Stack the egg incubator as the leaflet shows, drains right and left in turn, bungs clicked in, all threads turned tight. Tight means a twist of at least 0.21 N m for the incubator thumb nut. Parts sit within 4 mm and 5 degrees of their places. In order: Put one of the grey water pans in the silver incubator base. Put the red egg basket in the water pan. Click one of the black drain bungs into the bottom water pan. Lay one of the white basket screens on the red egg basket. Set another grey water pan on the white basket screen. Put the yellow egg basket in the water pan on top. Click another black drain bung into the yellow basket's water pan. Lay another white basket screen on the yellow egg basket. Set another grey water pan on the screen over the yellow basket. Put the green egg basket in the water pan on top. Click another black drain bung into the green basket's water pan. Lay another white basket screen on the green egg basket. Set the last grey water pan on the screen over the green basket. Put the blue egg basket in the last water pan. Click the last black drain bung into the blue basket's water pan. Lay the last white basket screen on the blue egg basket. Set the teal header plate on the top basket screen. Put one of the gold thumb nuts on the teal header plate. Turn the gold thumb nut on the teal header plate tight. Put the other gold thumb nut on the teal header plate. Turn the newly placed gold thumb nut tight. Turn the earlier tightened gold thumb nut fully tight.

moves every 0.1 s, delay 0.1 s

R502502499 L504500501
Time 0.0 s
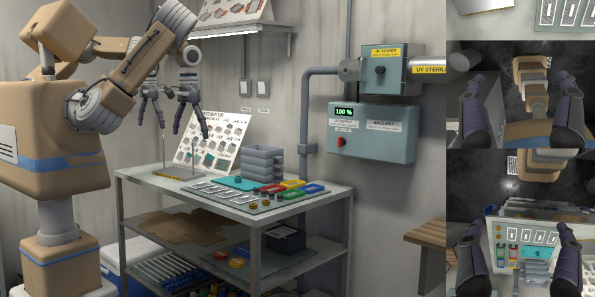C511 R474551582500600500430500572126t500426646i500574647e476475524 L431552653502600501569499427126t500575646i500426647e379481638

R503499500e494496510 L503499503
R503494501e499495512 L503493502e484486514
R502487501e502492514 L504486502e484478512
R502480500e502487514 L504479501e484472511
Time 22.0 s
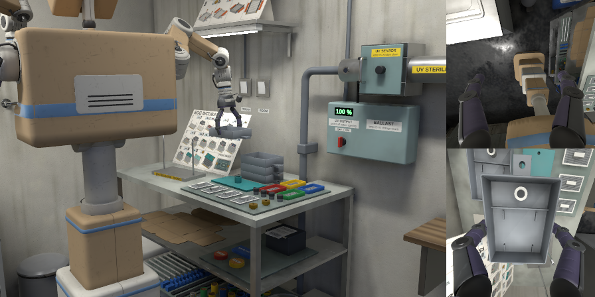C511 R500564695510599490429501430103t500438646i500557646e453463669 L320520628500600501581500558126t500575646i500426647e324442564

R443494505
R443496508499498500500
R444497511499497500500
R446498518500497501500
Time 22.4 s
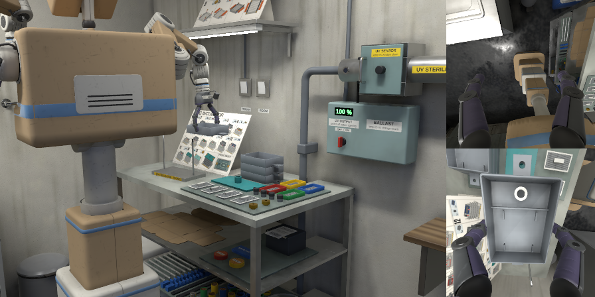C511 R477561698511599490431501428103t500438646i500557646e438461664 L320520628500600501581500558126t500575646i500426647e324442564

R448498523500497501500
R453499527500497501500
R457502529500497501500
R469509522500498501500
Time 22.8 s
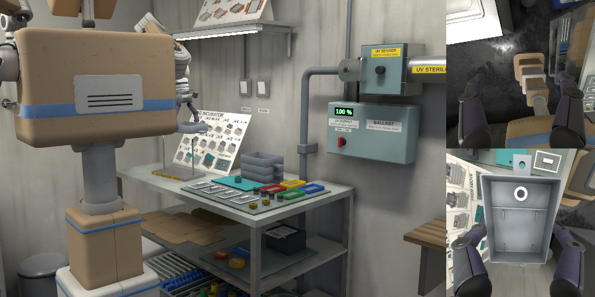C511 R455561710511599490434500425103t500438646i500557646e435463664 L320520628500600501581500558126t500575646i500426647e324442564

R481515513e506533518
R492512504
R498506498500499500500
hold
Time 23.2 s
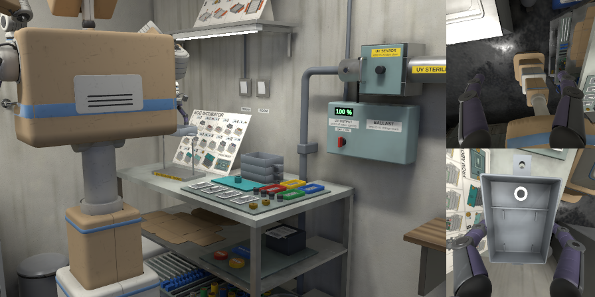C511 R448565716511599490435500424103t500438646i500557646e434469667 L320520628500600501581500558126t500575646i500426647e324442564

hold
hold
R501500495
R501500494
R501499492
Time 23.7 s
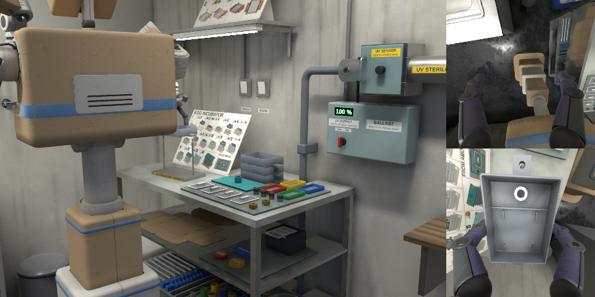C511 R448565716511599490435500424103t500438646i500557646e434469667 L320520628500600501581500558126t500575646i500426647e324442564

R501498492
R501499493
hold
hold
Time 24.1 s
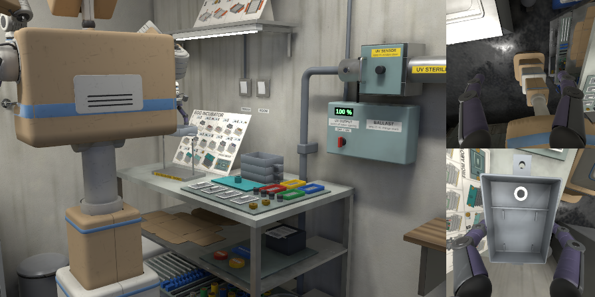C511 R448565715511599490435500424103t500438646i500557646e434469666 L320520628500600501581500558126t500575646i500426647e324442564

R500500495
R500501495
R500503495
R501505496
R501507496
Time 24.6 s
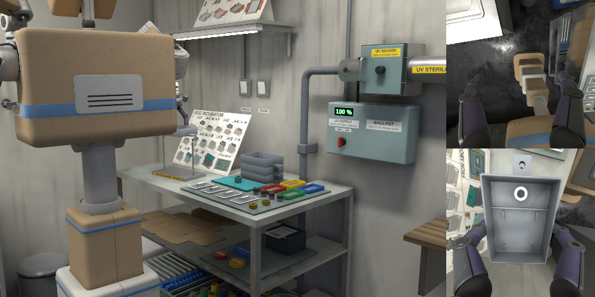C511 R448566715511599490435500424103t500438646i500557646e434469667 L320520628500600501581500558126t500575646i500426647e324442564

R501507495
R500508495
R500507495
R500506495e505519509
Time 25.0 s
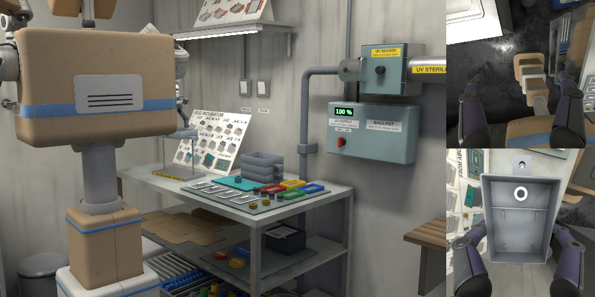C511 R448569715511599490435500424103t500438646i500557646e434472667 L320520628500600501581500558126t500575646i500426647e324442564

R500505495e505520509
hold
hold
R501500494
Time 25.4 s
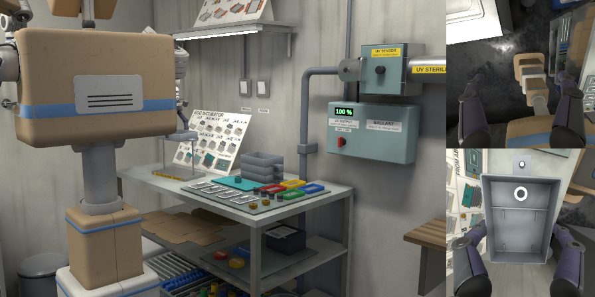C511 R448571715511599490435500424103t500438646i500557646e433474668 L320520628500600501581500558126t500575646i500426647e324442564

hold
hold
R500502495
R500504495
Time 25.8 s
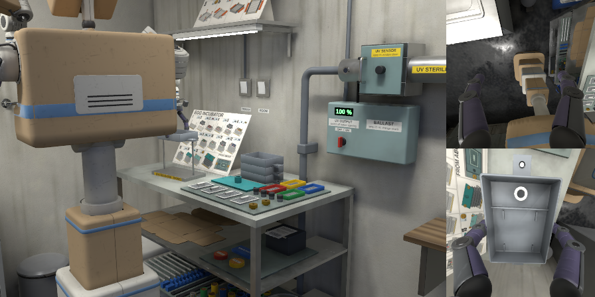C511 R448571715511599490435500424103t500438646i500557646e432474668 L320520628500600501581500558126t500575646i500426647e324442564

R501505495
R501505495
R500505495
R500504494
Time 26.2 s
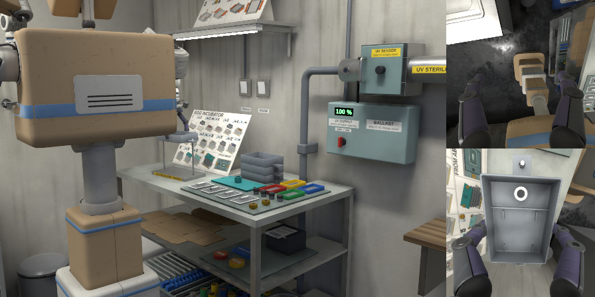C511 R448573715511599490435500424103t500438646i500557646e433475668 L320520628500600501581500558126t500575646i500426647e324442564

R500503494
hold
hold
hold
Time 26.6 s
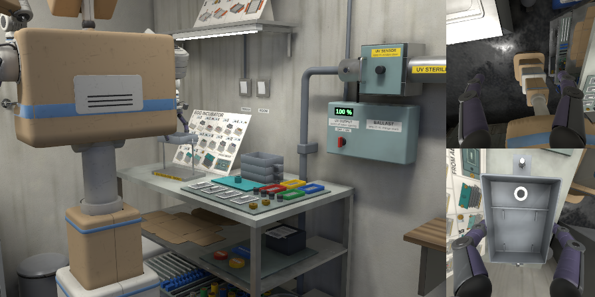C511 R448574715511599490435500424103t500438646i500557646e432476668 L320520628500600501581500558126t500575646i500426647e324442564

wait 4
R500510494
R500520494
R500528494e509535512
R500530495e509539511
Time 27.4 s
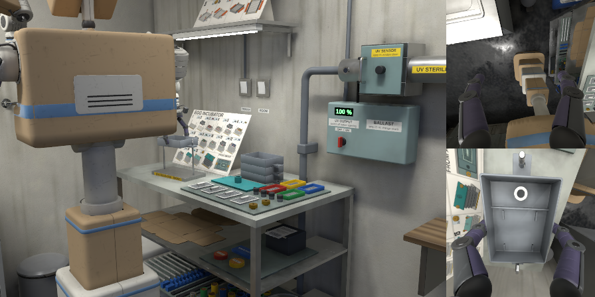C511 R448579715511599490435500424103t500438646i500557646e432479669 L320520628500600501581500558126t500575646i500426647e324442564

R500532494e511540511
R500532493500500501500e513539510 Le505510516
R501531493e514539508
R501532492e516539507
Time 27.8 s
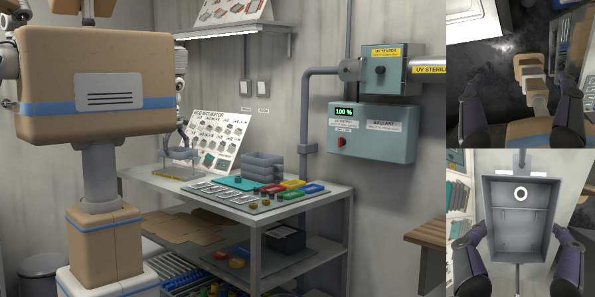C511 R448594715510599490435499424103t500438646i500557646e433494672 L320520628500600501581500558126t500575646i500426647e324442564

R500529493e518536507
R500528492e521537507
R501524492e520533504
R501516491499500500500e522526504 L501502495
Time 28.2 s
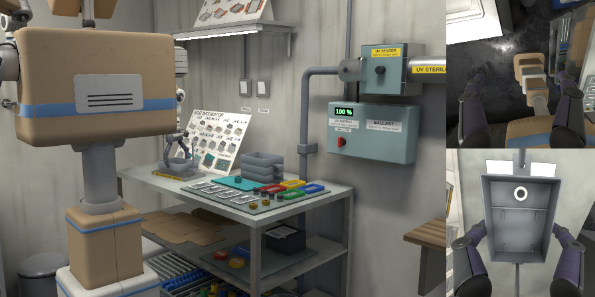C511 R448606715510599490435499424103t500438646i500557646e436505672 L320520628500600501581500558126t500575646i500426647e324441564

R500508490
R500501491
hold
hold
R500500490t500527501i500459497
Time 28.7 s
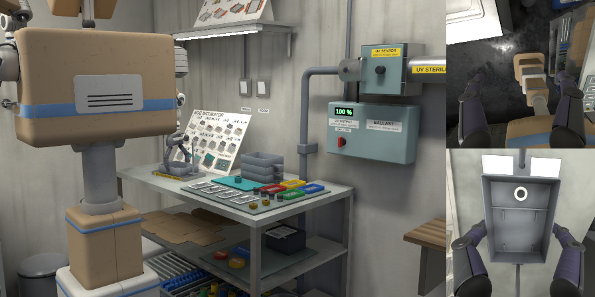C511 R448608715511599490435499424103t500438646i500558646e437507673 L320520628500600501581500558126t500575646i500426647e324442564

Rt500509501i500486501
Rt500499500i500501500
Rt500497500i500503500
Rt500495500i500504500
Rt500493500i500509500
Rt500496500
